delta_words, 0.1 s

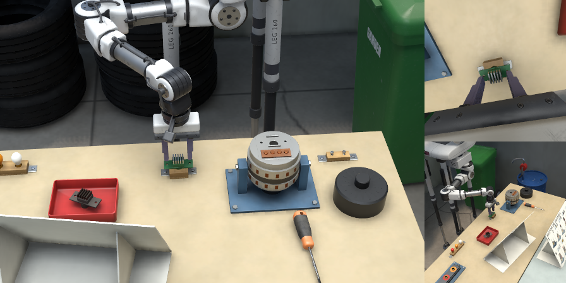R -92 1204 1281, 0 100 -1, -100 0 -8, 48. Base. Camera 1261, 0 67 74, 100 0 0

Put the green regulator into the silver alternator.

R down 12 tipaway 0 B500500500
